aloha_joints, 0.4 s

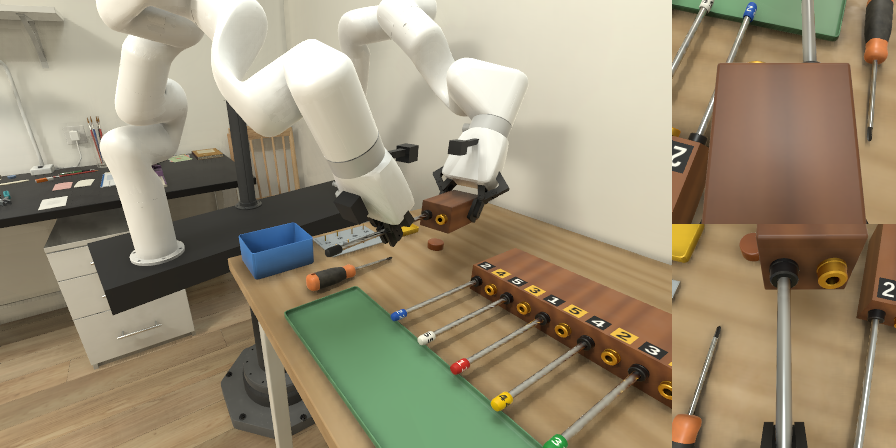R joints 36 28 -27 96 48 65 -106, 610 -82 137, -5 51 -86, 100 9 -1, 7. L joints 33 23 -26 106 54 57 -107, 607 119 123, 5 -57 -82, -100 -9 0, 60. Camera 954 -467 371, -72 57 -40, 63 77 -3
[0.582, 0.394, -0.450, 1.852, 0.947, 0.997, -1.873, 0.67, 0.633, 0.482, -0.470, 1.667, 0.843, 1.138, -1.852, 0.07]

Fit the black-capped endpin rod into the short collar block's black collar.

[0.581, 0.392, -0.450, 1.853, 0.949, 0.999, -1.875, 0.45, 0.692, 0.513, -0.440, 1.634, 0.857, 1.089, -1.782, 0.00]
